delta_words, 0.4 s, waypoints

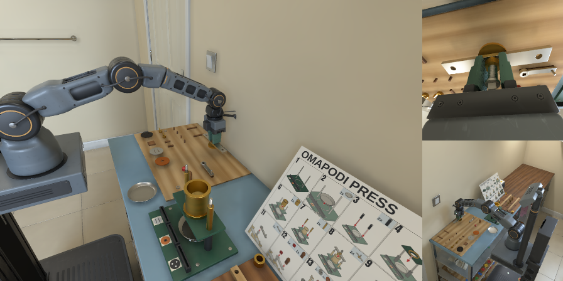R 38 471 849, 6 100 3, 48 0 -87, 22. Base. Camera 557, 2 49 87, 100 -5 0

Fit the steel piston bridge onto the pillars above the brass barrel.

R left 20 up 68 near 151 ccw 2 close 10
